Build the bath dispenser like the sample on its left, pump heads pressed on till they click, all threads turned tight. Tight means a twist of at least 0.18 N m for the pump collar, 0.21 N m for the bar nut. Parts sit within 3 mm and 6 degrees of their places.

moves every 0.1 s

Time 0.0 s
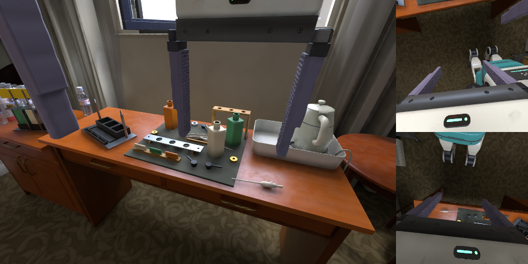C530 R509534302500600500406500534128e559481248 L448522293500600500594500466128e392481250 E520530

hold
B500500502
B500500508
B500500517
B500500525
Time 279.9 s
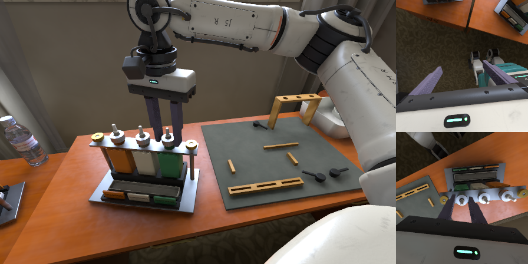C538 R479570331500600500403500523041e554515331 L406519229500600500583500556128e411480160 E466537

R500500500500441500500
R500500500500441500500e499506502
R500500501500441500500
R500500500500441499500
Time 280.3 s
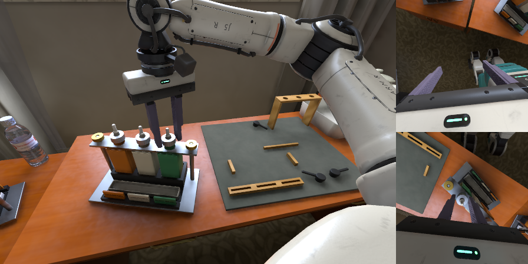C538 R479570331499600500421500439041e553518332 L406519229500600500583500556128e411480160 E466537

R500500500501442499500e498504501
R500500500501446500483
R500500500500466500500
R500501500500487499500
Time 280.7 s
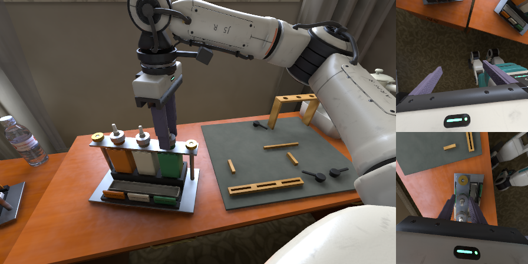C538 R479570331499600500481500402041e552520333 L406519229500600500583500556128e411480160 E466537

R500500500
hold
hold
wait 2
R500500501500525500500
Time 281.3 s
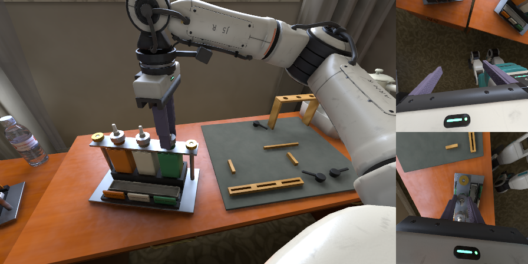C538 R479570331500600500483500401033e552520333 L406519229500600500583500556128e411480160 E466537

R500500501500550501500
R500500501501559501500e503492498
R500500501500559500500
R500500500500560500500
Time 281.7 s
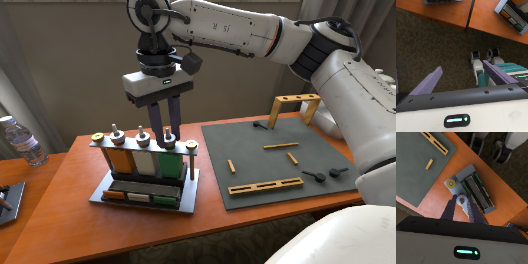C538 R479570331500600500418500443033e553518332 L406519229500600500583500556128e411480160 E466537

R500500500500560501500e502491497
R500500500500559501500
R500500500500559501500
R500500500500559501500
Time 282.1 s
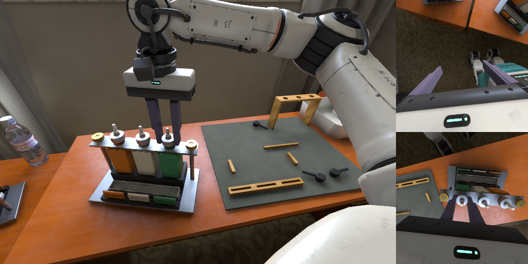C538 R479570331500600500404500528033e553515331 L406519229500600500583500556128e411480160 E466537

R500500500500559501500e502489496
R499500500500559501500
R499500501501559501500
R499500501501559501500
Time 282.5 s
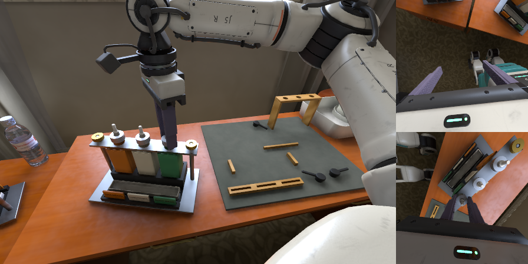C538 R479570331500600500461500592033e554511330 L406519229500600500583500556128e411480160 E466537

R499500501501559501500
R499500501501559501500e502491496
R499500501501559501500
R499500501501559501500e501488495
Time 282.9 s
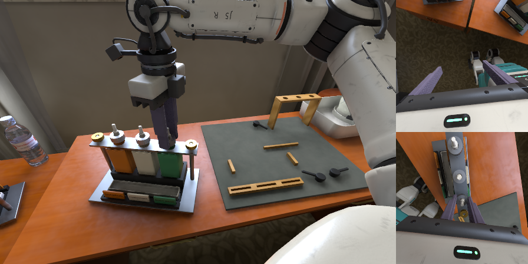C538 R479570331500600500537500593033e554508329 L406519229500600500583500556128e411480160 E466537

R499500501501559501500
R499500501501559500500
R499500501501559500500
R500500501501559500500e500488493
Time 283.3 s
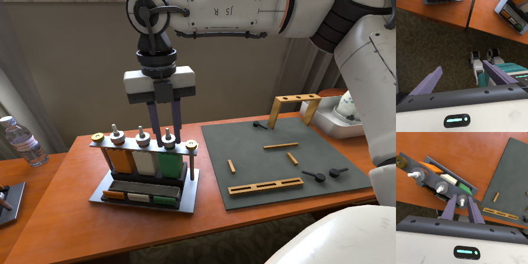C538 R479571331500600500598500519033e554504327 L406519229500600500583500556128e411480160 E466537

R500500501500558500500
R500500501500558500500
R500500501501559500500e499486492
R500500501501559500500
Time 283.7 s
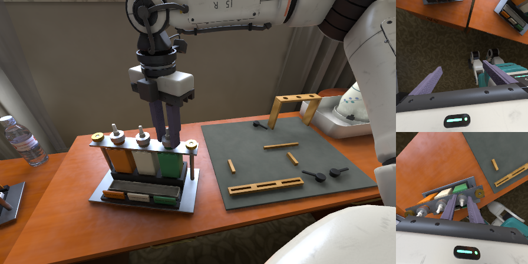C538 R479570331500600500577500436032e554498323 L406519229500600500583500556128e411480160 E466537

R500500501501555500510
R500500501500535501508
hold
R500500501501502500500
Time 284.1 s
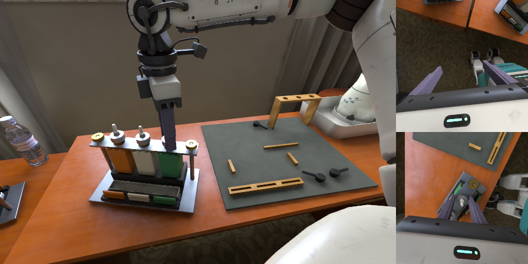C538 R479571331499600500534500406043e554496322 L406519229500600500583500556128e411480160 E466537

R500500500501496500500
R500500499500477500500
R500500500500457499500
R500500501500448499500e500509505
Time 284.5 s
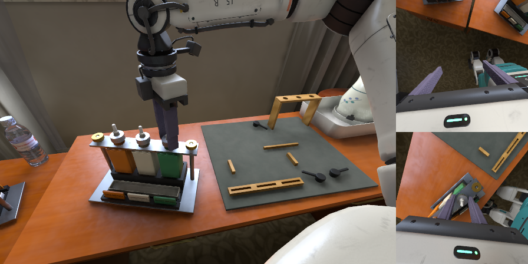C538 R479570331500600501563501422041e554498323 L406519229500600500583500556128e411480160 E466537

R500500500500447500500
R501500500500446500500
R500501500500446500500
R500501500500447500500
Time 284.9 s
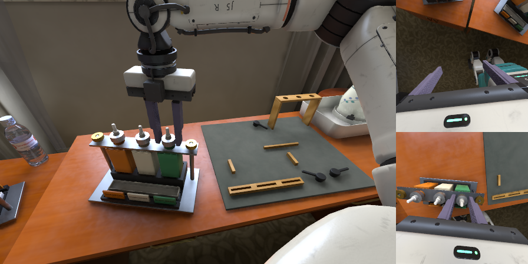C538 R479570331500600500598500482041e554502326 L406519229500600500583500556128e411480160 E466537

R500500499501447500500e500507504
R500500500501446500500
R500500500500446499500
R500500500500447499500
